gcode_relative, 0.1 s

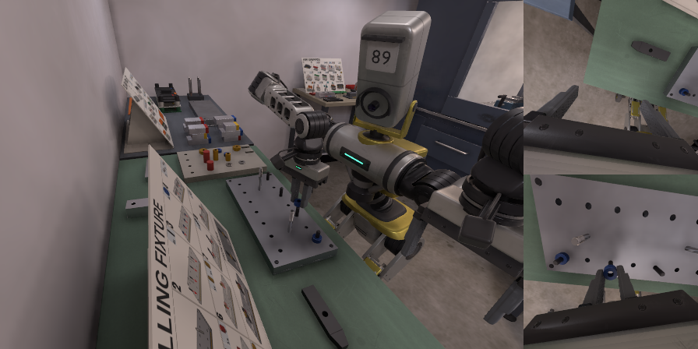R 333 40 55, 0 0 -100, 25 -97 0, 23. L 336 391 154, 0 0 -100, 0 -100 0, 110. Base. Camera 702 474 449, -43 -75 -50, -88 47 6

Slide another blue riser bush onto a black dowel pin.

T1 G91 G1 X-0.8 Y-0.4 Z-3.2 A0.0 B0.0 C0.0 S9.3
